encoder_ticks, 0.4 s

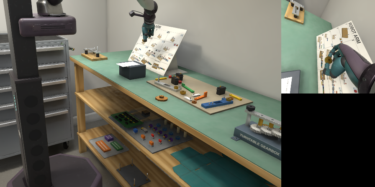R joints 48 71 57 87 -29 34 -59, 600 -4 1029, 0 0 -100, 51 86 0, 13, tips 18 27 106, 18 65 108, 6 44 65, -10 43 57, -21 41 52. Torso joints 878. Base. Camera -313 -1316 1301, 53 77 -36, 83 -55 4
2594,2851,2698,3035,1718,2431,1377,13,18,27,106,18,65,108,6,44,65,-10,43,57,-21,41,52,878,0,0,2048

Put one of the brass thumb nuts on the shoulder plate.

2485,2836,2704,3100,1702,2410,1380,9,17,29,105,18,60,106,6,44,64,-10,42,57,-21,41,52,878,0,0,2048
